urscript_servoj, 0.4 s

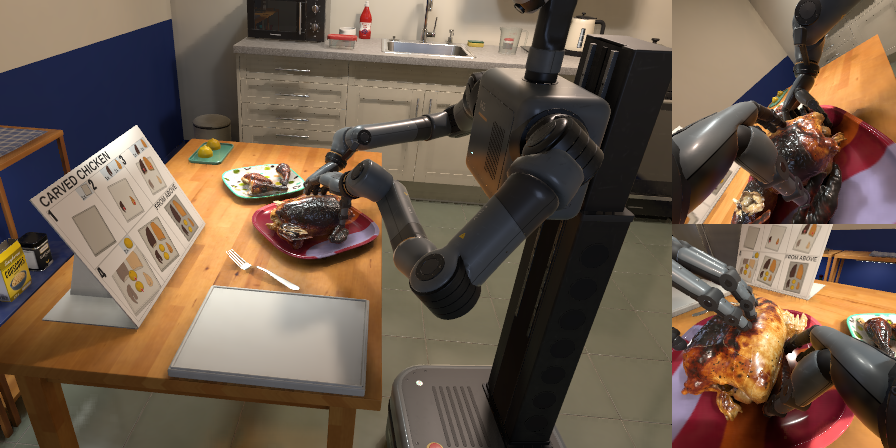R joints -12 60 -8 121 79 -47 20, 463 -252 775, -15 56 -81, 98 18 -6, 50, tips 16 1 125, 28 91 126, 6 44 65, -13 41 58. L joints 41 34 -72 119 13 -43 43, 444 -149 838, 20 -31 -93, -48 80 -37, 96, tips 17 13 122, 29 -101 125, 6 -106 125, -18 -107 121. Torso joints 581. Base. Camera 501 996 1411, -6 -88 -48, -100 4 5
servoj([-0.2008, 1.0527, -0.1349, 2.1042, 1.3712, -0.8230, 0.3421]) # right
rq_move(122) # right
set_thumb([0.016, 0.001, 0.125]) # right
set_index([0.028, 0.091, 0.126]) # right
set_middle([0.006, 0.044, 0.065]) # right
set_ring([-0.013, 0.041, 0.058]) # right
servoj([0.7214, 0.5960, -1.2577, 2.0727, 0.2287, -0.7576, 0.7443]) # left
rq_move(0) # left
set_thumb([0.017, 0.013, 0.122]) # left
set_index([0.029, -0.101, 0.125]) # left
set_middle([0.006, -0.106, 0.125]) # left
set_ring([-0.018, -0.107, 0.121]) # left
set_torso([0.581])
set_base([0.000, 0.000, 0.0000])

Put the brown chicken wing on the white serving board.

servoj([-0.1975, 1.0642, -0.1169, 2.1149, 1.3852, -0.8344, 0.3503]) # right
rq_move(170) # right
set_thumb([0.018, 0.024, 0.125]) # right
set_index([0.026, 0.068, 0.125]) # right
set_middle([0.006, 0.045, 0.063]) # right
set_ring([-0.013, 0.042, 0.057]) # right
servoj([0.7346, 0.5948, -1.2693, 2.0617, 0.2605, -0.7748, 0.7395]) # left
rq_move(32) # left
set_index([0.028, -0.092, 0.127]) # left
set_middle([0.006, -0.096, 0.126]) # left
set_ring([-0.018, -0.106, 0.120]) # left
set_base([0.000, 0.000, -0.0001])
